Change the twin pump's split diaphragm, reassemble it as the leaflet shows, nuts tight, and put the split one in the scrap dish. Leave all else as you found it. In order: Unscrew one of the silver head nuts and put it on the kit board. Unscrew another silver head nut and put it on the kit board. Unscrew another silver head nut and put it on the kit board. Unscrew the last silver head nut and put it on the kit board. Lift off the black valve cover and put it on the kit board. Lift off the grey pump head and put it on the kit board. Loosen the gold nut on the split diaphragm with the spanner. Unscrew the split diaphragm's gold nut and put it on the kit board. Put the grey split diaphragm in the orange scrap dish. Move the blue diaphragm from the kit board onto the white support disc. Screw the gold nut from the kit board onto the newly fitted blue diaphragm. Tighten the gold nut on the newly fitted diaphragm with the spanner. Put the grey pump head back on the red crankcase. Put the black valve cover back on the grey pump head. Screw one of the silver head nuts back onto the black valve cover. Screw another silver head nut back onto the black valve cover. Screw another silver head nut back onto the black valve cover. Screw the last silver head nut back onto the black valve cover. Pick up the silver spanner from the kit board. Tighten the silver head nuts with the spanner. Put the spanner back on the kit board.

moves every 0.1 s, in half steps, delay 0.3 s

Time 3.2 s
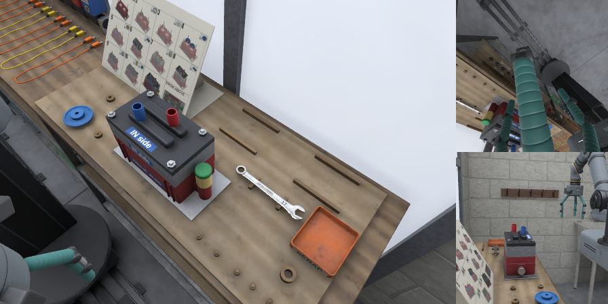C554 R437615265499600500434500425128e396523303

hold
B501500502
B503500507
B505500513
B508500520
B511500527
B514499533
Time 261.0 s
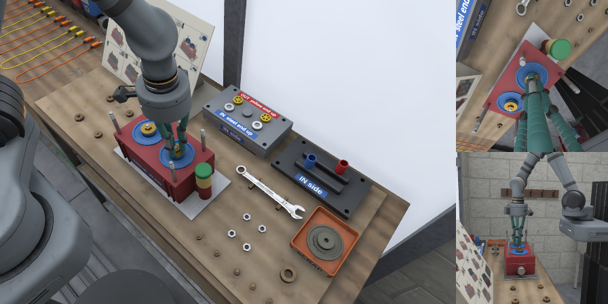C554 R469640357500600500553500415016e435520343

R503502500501606498500
R503502500501606498500
R503502500501606498500
R503502500501606498500
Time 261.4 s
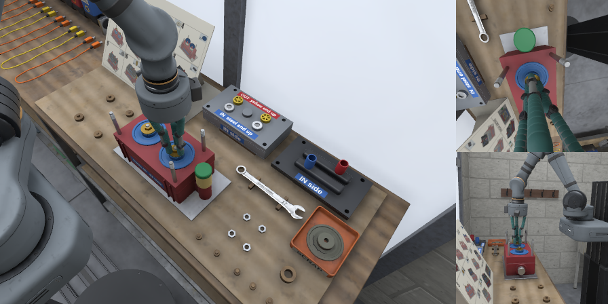C554 R469640357500600500476500403016e434520343

R503502500501606498500
R503502500501608498500
R503502500501604498500
R503502500501582498500
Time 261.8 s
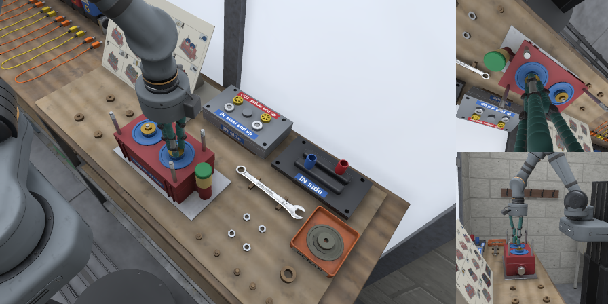C554 R469640357500600500413500450016e434521343

R503502500501554498500
R503502500501528498500
hold
hold
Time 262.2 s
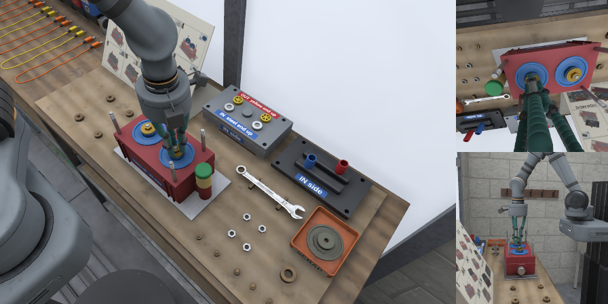C554 R469640357500600499401500515016e433521343

R503502500501516498500
R503502500501526498500
R503502500501520498500
hold
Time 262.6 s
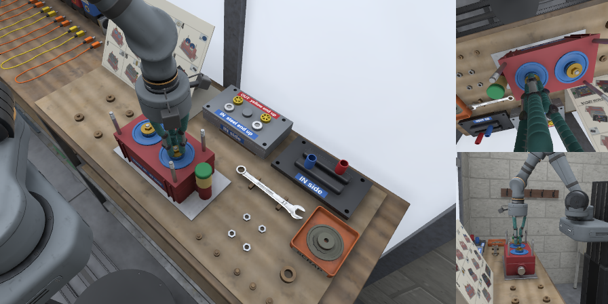C554 R469640357500600500403500523016e433521343

R503502500500506500500
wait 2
R502500501500506500513
R502498501
hold
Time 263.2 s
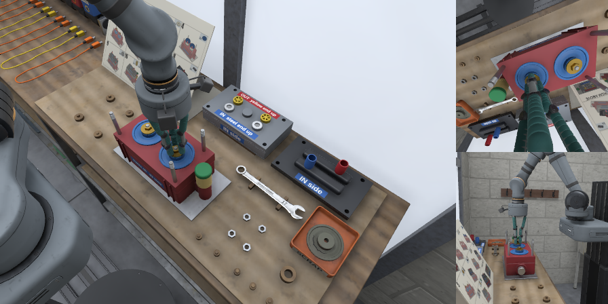C554 R469640357500600500405500532016e433521343

hold
hold
hold
hold
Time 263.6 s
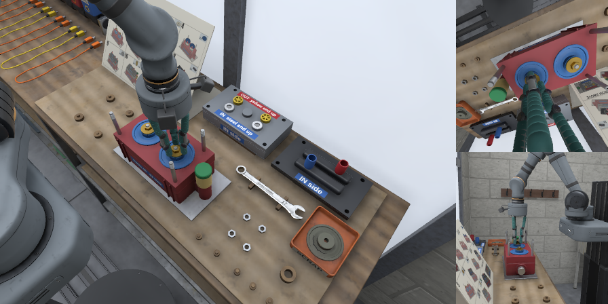C554 R469640357500600500406500534029e433521343

hold
R500480500
R501458498500498500500
R510434498501488498500
R521420494500478500504
R545426489499464502500
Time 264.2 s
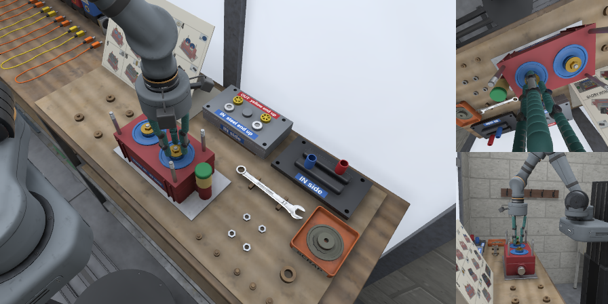C554 R469638357500600500406500535029e432521343

R567444484499454502506
R587470480499448502500
R598494477500448500500
R601516477500448500500e588528503
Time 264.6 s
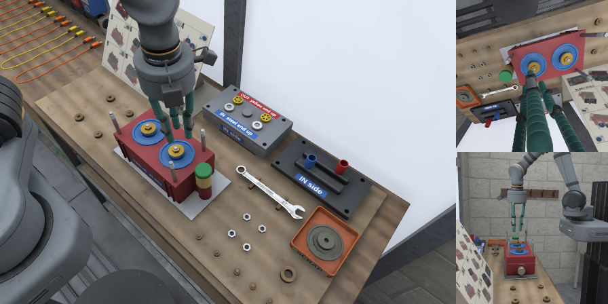C554 R474623356501600500402501519033e427516339

R596532476500452500504
R589546477501454498500
R587554480501458498503
R581564481500458497500
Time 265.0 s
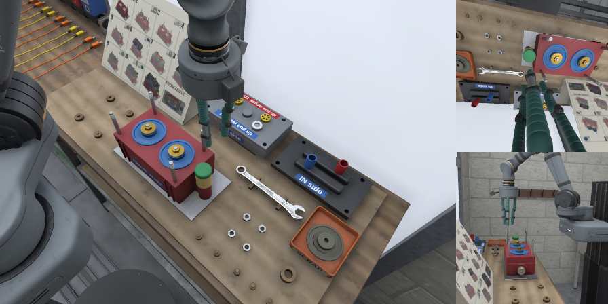C554 R494620351500600500402500480035e443519339

R574574483500460497500
R562582488500462497500
R552588490501464498503
R536586492501472498500
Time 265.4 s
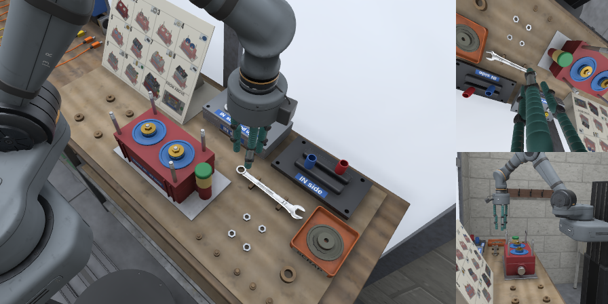C554 R513632346499600500414499449041e463528339

R524578494501480496500
R511560499
R503540500
R500520500
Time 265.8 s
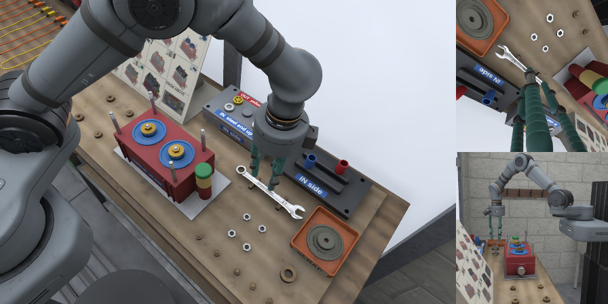C554 R524650343498600500430499428044e479540338

R500506500500500500500
hold
hold
hold
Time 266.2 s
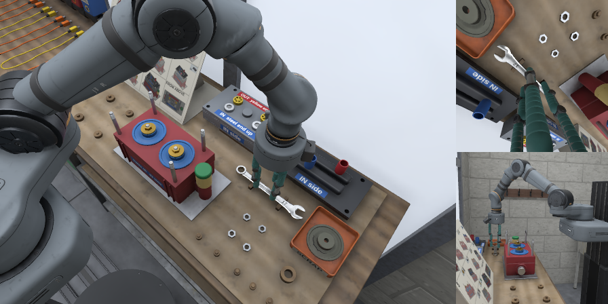C554 R525660343500600500434500425044e482545338

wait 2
R500518500
R500534500
R502538501
R500530503
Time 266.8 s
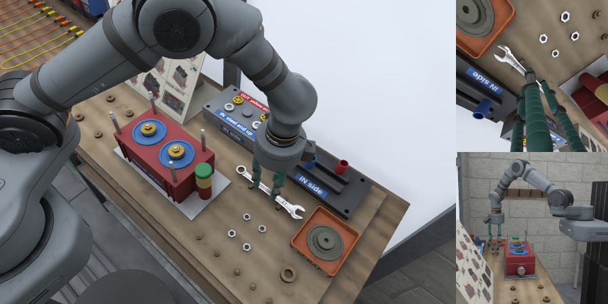C554 R525660343500600500434500425044e483545338

R499516502
hold
hold
R500500500500500500460
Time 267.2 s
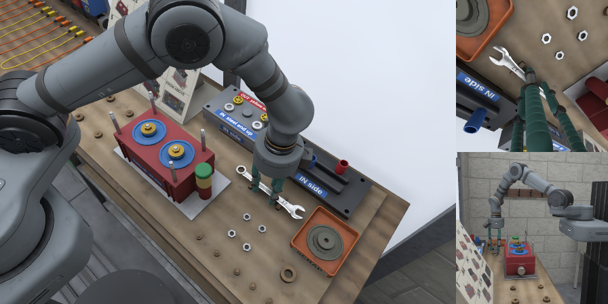C554 R525667343500600500434500425044e485550339

R500500500500500500460
R500500500500500500460
R500500500500500500463
hold
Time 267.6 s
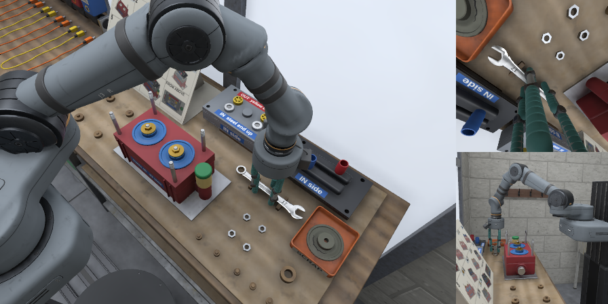C554 R525668343500600500434500425043e485550339

hold
hold
hold
hold
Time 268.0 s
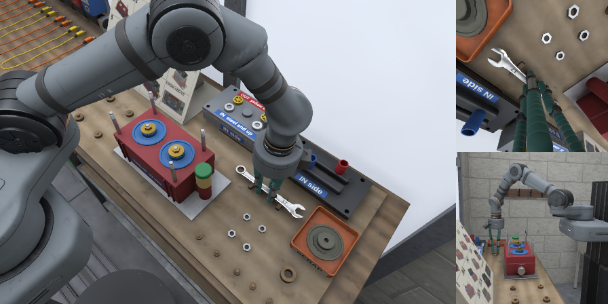C554 R525668343500600500434500425028e485550339

hold
R500480500
R500456500
R497426500500498500500
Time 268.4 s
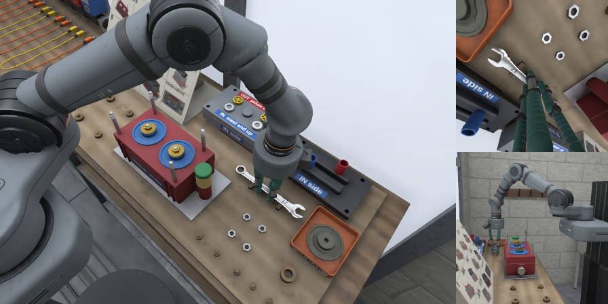C554 R525668343500600500434500425027e485550339

R496406502500494500500
R492394503500482500500e453442496
R485396508499470502500
R478396516499460502500
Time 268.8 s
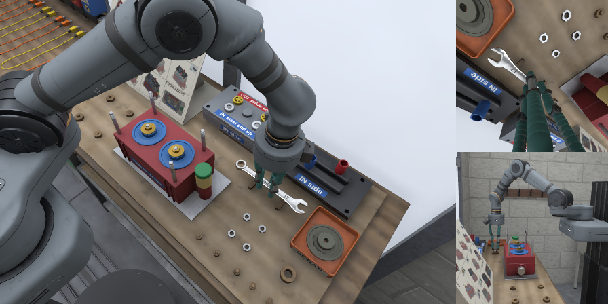C554 R525659344500600500434500425027e482544338

R470402522499454502500
R456410528499444502500
R443420538499434502500
R431438548499428502500
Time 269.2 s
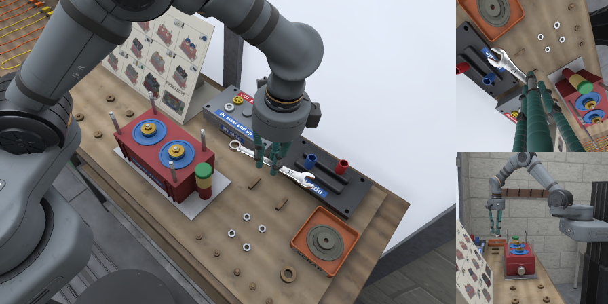C554 R522635346501600500451500413027e471531338

R421456556499422502500
R415480561499418502500
R412502561499416502500
R413520559499416502500
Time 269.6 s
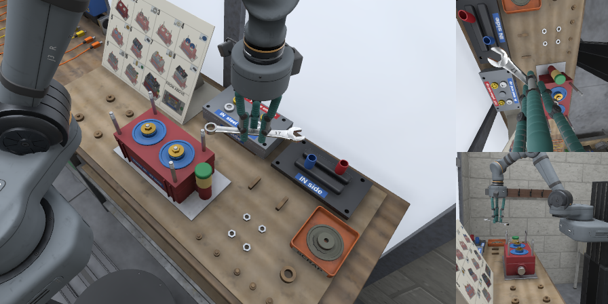C554 R511618354501600500497500400027e457522340

R417534558502418501500
R425548554502418501500
R432556550500418500500
R446562537500428500500
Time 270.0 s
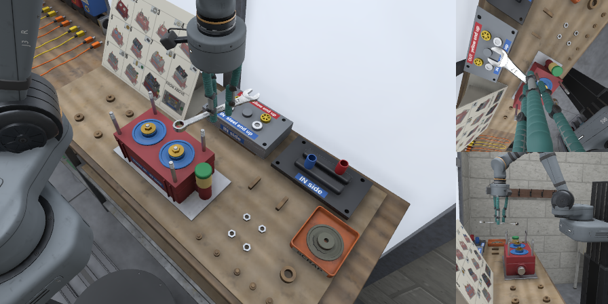C554 R492618367501600499557499418027e443518344

R462560525500444500500
R481548513502468501500
R496532505e508516515
R501516498
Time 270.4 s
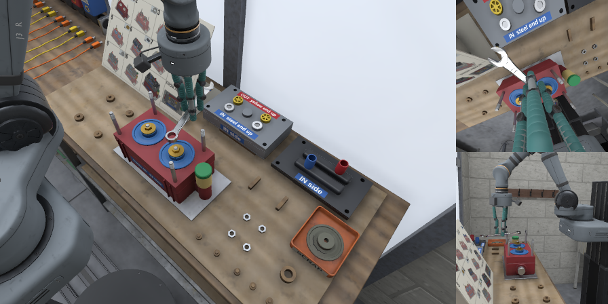C554 R477630377501600500594499465027e439519350

hold
hold
hold
hold
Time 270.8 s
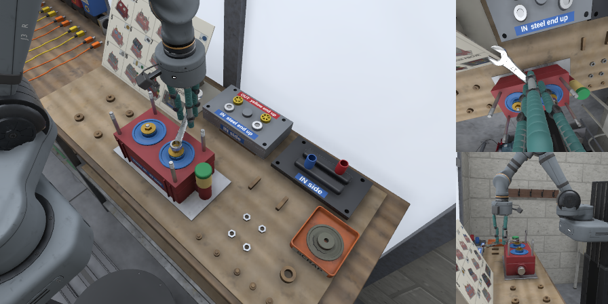C554 R475638379500600501598500479027e441522354

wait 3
R498500499
hold
R498502499
R500504500
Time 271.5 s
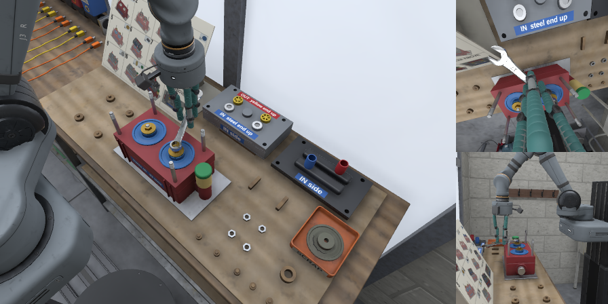C554 R475638379500600500598500479027e441522354

hold
R499502502
hold
R498500499
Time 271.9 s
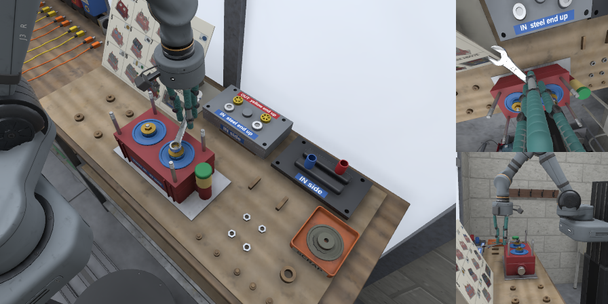C554 R475638379500600500598500479027e441522354

hold
R501500498500500500500
hold
R503500500
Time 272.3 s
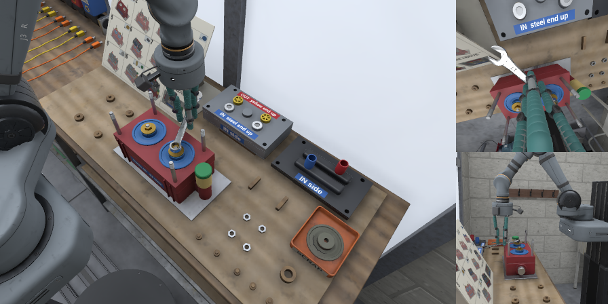C554 R474639379500600500598500479027e441522354

R502500501
hold
R500500500
hold
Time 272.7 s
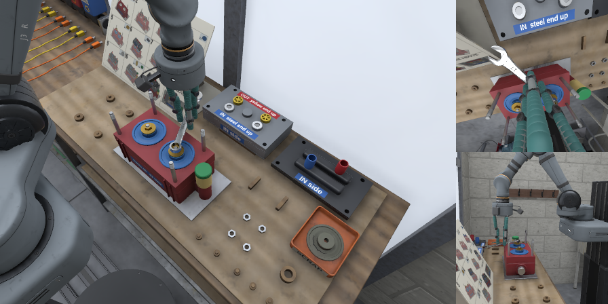C554 R475639379500600500598500479027e441523354

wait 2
R500502500
R500504500
R506504500500508500500
R513502498500516500500
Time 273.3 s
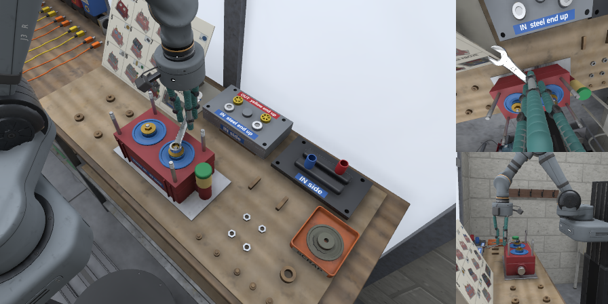C554 R475639379500600500598500479027e441523354

R515500495500520500500
R515500495501520498500
R517500493501522498500
R518500492500524500500
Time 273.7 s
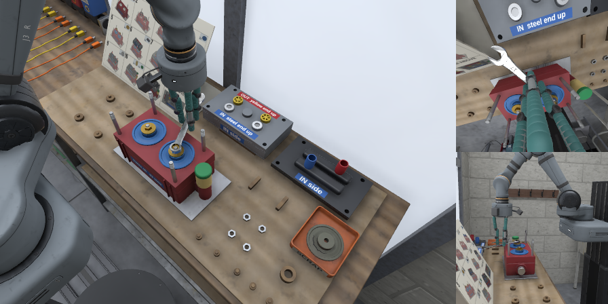C554 R476640378500600500596500474027e442523355

R518500492500524500500
R518500492500524500500
R519500490500526500500
R518500489500526500500
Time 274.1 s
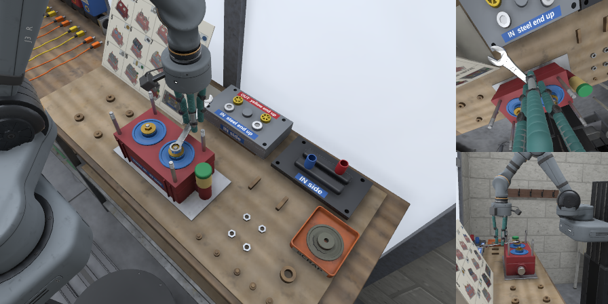C554 R478640377500600500592500461027e444524354

R519500487500526500500
R519500487498526499500
R515502489498520499500
R511502494498514499500
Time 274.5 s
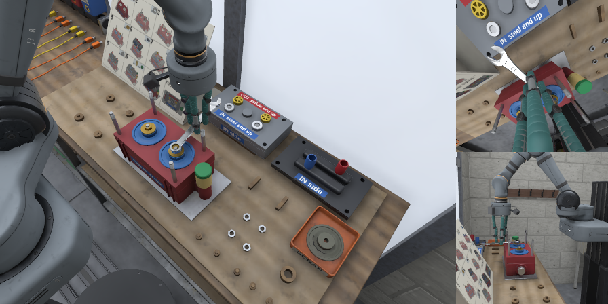C554 R481640376500600501586501449027e446524353

hold
hold
R501500498498500499500
R496498505498490499500
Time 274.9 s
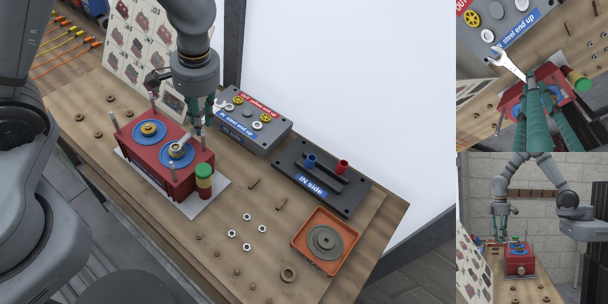C554 R482640375500600501582501442027e447524352

R496488505498490499500
R497470503
R501450498500504500500
R507436492500516500500
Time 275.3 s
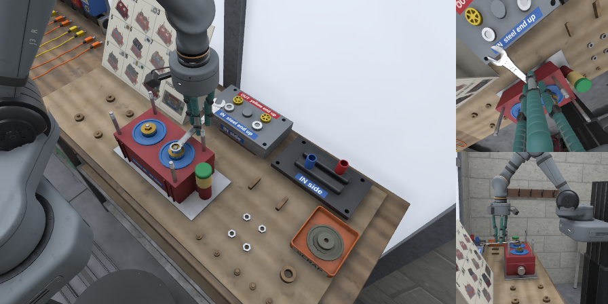C554 R482639375500600500584500445027e446524353

R523424483502538501500
R539416471502558501500
R555422458502572501500
R568440450499576502500
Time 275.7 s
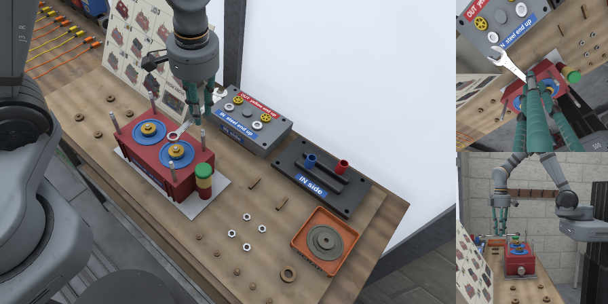C554 R483628374501600500579499439027e442520350

R579462444499578502500
R584484441500578500500
R584510438501578498500
R580534440501576498500
